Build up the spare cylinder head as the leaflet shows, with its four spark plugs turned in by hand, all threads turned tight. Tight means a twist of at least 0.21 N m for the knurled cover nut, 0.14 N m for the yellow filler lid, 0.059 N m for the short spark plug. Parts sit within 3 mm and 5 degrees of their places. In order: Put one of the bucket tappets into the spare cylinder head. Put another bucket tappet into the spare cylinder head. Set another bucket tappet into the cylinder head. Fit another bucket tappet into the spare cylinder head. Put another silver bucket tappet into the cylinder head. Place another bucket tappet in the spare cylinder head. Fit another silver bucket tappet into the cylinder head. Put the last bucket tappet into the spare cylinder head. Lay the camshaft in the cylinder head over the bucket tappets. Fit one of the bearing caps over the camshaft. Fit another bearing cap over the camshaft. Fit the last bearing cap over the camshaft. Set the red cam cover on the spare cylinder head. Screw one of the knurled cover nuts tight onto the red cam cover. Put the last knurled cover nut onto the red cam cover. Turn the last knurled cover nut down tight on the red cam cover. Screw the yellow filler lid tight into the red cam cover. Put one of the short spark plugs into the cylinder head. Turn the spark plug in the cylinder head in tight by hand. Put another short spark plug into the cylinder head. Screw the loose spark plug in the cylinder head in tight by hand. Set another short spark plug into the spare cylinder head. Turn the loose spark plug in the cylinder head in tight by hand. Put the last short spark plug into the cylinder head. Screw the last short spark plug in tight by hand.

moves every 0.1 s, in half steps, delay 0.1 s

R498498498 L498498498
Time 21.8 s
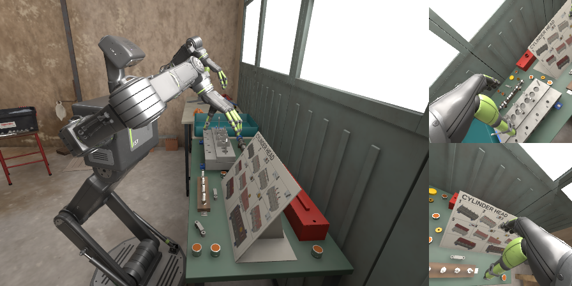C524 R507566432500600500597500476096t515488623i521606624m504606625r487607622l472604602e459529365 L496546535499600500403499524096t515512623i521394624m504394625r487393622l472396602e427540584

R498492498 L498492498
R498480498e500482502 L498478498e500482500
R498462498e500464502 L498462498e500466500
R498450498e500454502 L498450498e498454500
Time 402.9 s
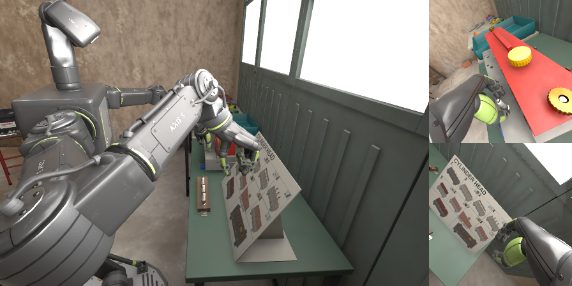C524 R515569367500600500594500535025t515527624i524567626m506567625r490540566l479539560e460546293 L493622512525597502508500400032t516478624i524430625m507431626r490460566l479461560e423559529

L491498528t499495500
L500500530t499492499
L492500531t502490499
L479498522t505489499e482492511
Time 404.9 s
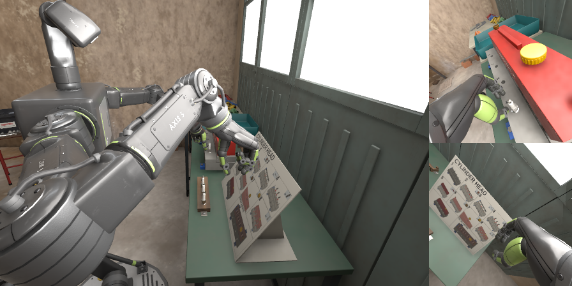C524 R514568368500600500594500535025t515527624i524567626m506567625r490540566l479539560e460546294 L488623512526597502508500400027t515473624i524430625m507431626r490460566l479461560e420559531

L522500517e510500493
L488500519
L477498520
L479498524t498498499
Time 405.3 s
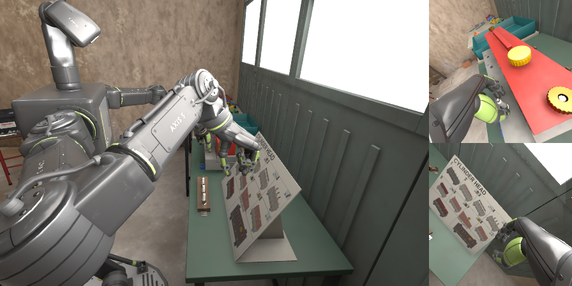C524 R515569367500600500594500535025t515527624i524567626m506567625r490540566l479539560e460546294 L493623512525597502508500400032t517478625i524430625m507431626r490460566l479461560e423558529

L492498527t498494499
L500498530t499491498
L490498533t502489498
L479498524t505489498
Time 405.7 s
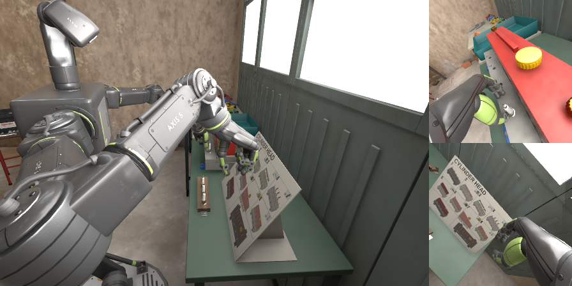C524 R514568367500600500594500535025t515527624i524567626m506567625r490540566l479539560e460546293 L491623516525597502508500400036t510482625i524430625m507431626r490460566l479461560e420558531

L480500470t503496500
L493498427t501501501e537506478
L524498448t500503501e546498472
L544498495t500503501
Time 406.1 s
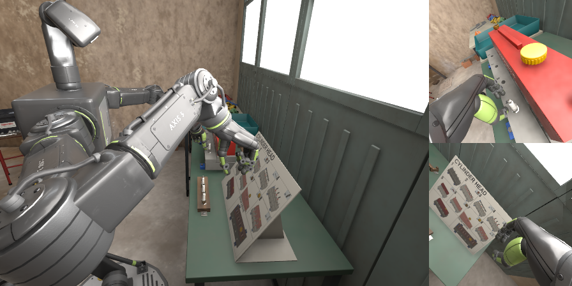C524 R514568368500600500594500535025t515527624i524567626m506567625r490540566l479539560e460546294 L488623512526597502508500400027t515473624i524430625m507431626r490460566l479461560e420559531

L523498520
L488498519
L476498519
L479498524
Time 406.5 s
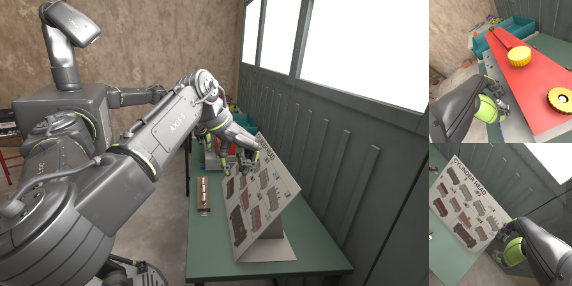C524 R515569367500600500594500535025t515527624i524567626m506567625r490540566l479539560e460546294 L494623512525597502508500400031t515477625i524430625m507431626r490460566l479461560e423558529

L492500527t499494499
L501500528t500491498
L492500531t503490498
L479498524t506491499
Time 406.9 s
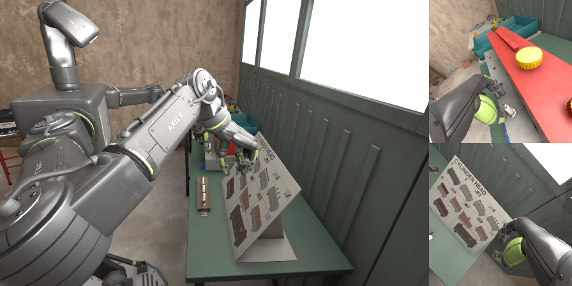C524 R514568367500600500594500535025t515527624i524567626m506567625r490540566l479539560e460546294 L491623516525597502508500400035t510480625i524430625m507431626r490460566l479461560e420558531

L479498472t503497500
L489498424t501502501e537504478
L497498435
hold
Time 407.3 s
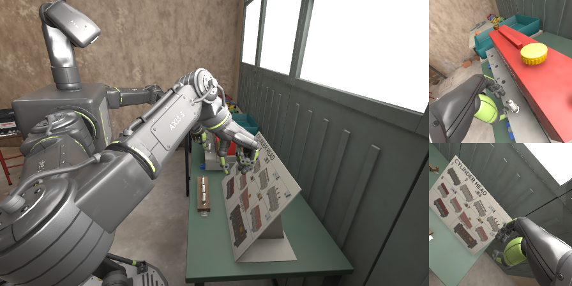C524 R514568368500600500594500535025t515527624i524567626m506567625r490540566l479539560e460546294 L488623512526597502508500400027t515473624i524430625m507431626r490460566l479461560e420559531

hold
Lt500501500
hold
L497498500
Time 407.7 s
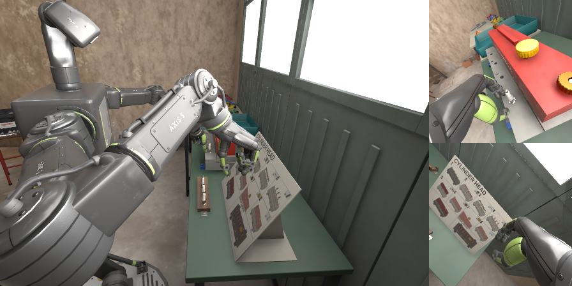C524 R514568367500600500594500535025t515527624i524567626m506567625r490540566l479539560e460546294 L488623509525597503508500400029t515475624i524430625m507431626r490460566l479461560e422559530

L512498504
L539498515498498499500
L537498521
L504498518
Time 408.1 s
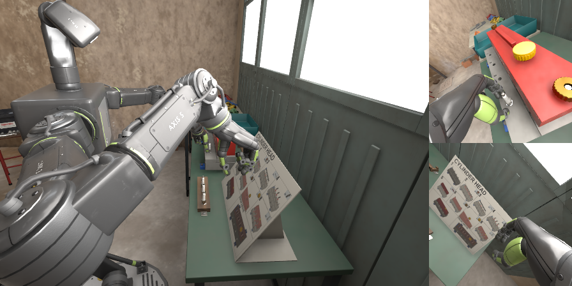C524 R514568367500600500594500535025t515527624i524567626m506567625r490540566l479539560e460546294 L492623510526597502509500400030t515476624i524430625m507431626r490460566l479461560e423559529

L480498517
L477498520
L486498525t498496499
L498498529t498493499
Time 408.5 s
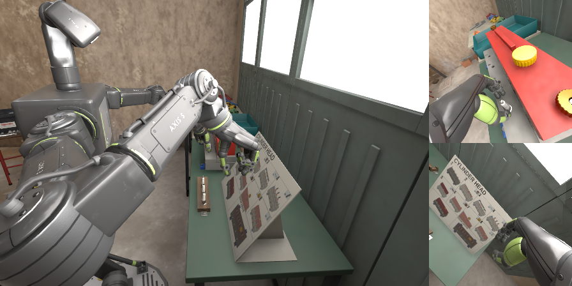C524 R514569367500600500594500535025t515527624i524567626m506567625r490540566l479539560e460546293 L492623513526597502509499400036t516481625i524430625m507431626r490460566l479461560e421559530

L496500532t500490499
L482500534t504488499
L477498500t506489499e491494506
L485498441t502498500e522500487
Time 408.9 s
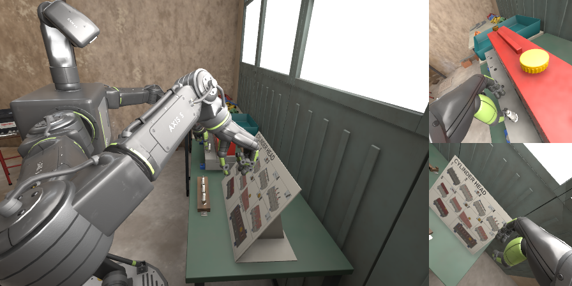C524 R514568367500600500594500535025t515527624i524567626m506567625r490540566l479539560e460546294 L490623519526597502509499400029t513475624i524430625m507431626r490460566l479461560e417559532

L509496432t501502500e542506474
L539498475t500504501e538500476
L536500509e520500487
L503498520e495500504
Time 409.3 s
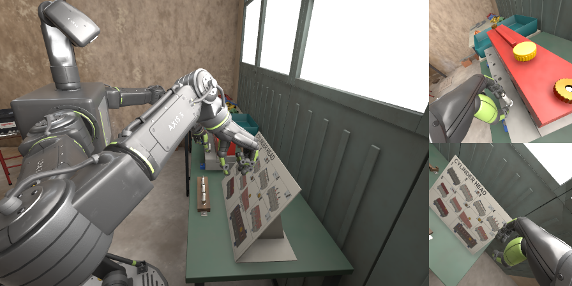C524 R514569367500600500594500535025t515527624i524567626m506567625r490540566l479539560e460546294 L492623510526597502509500400028t515474624i524430625m507431626r490460566l479461560e423559529

L480498520t500501500e479498514
L476498522
L486498525t499496499
L498498529t499493499
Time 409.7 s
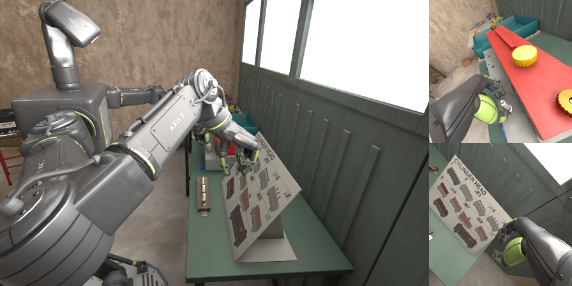C524 R514568367500600500594500535025t515527624i524567626m506567625r490540566l479539560e460546293 L492623513526597502509499400036t516481625i524430625m507431626r490460566l479461560e421559530

L497498530t501490499
L483498532t504488499
L479500502t506490499
L486500442t502499500
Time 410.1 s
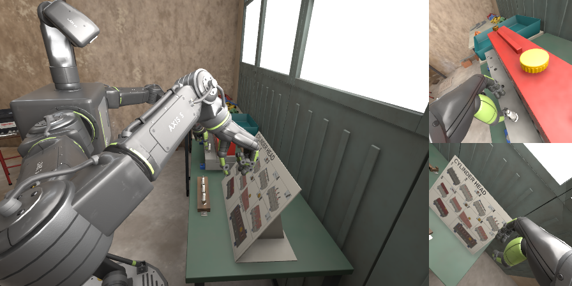C524 R514568367500600500594500535025t515527624i524567626m506567625r490540566l479539560e460546294 L490623519526597502509500400029t513475624i524430625m507431626r490460566l479461560e417558532

L509496432t500503500e542506474
L538496473e538498476
L534498511e518492489
L503500520e499496502
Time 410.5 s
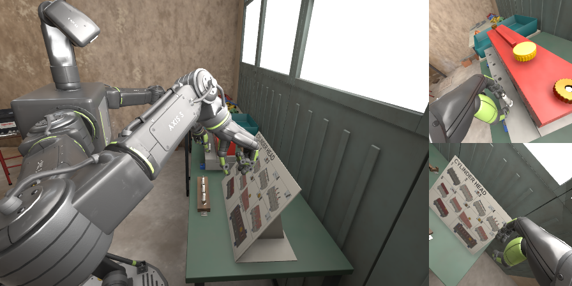C524 R514568367500600500594500535025t515527624i524567626m506567625r490540566l479539560e460546294 L492623510526597502509500400029t515474624i524430625m507431626r490460566l479461560e423559529

L480498520
L476498522t500499500
L486498525t499496500
L498500529t500493500
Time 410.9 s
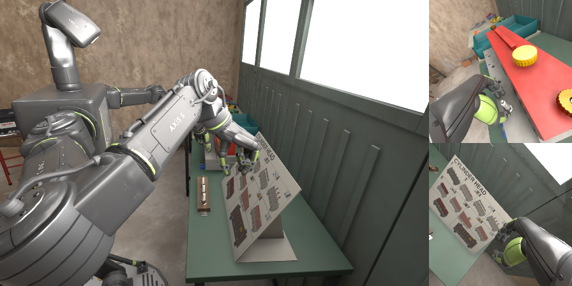C524 R514568367500600500594500535025t515527624i524567626m506567625r490540566l479539560e460546294 L491623513526597502509499400035t515481625i524430625m507431626r490460566l479461560e421558530

L497500530t502491499
L483500532t505489499
L480498500t506491499
L486498442t502499500
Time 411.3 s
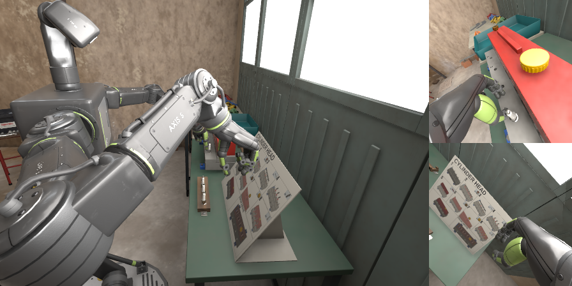C524 R514568367500600500594500535025t515527624i524567626m506567625r490540566l479539560e460546294 L490623519526597502509499400029t514475624i524430625m507431626r490460566l479461560e417558532

L509498432t500503500
L536498475e538496476
L534498511e520494487
L506498519e495498504
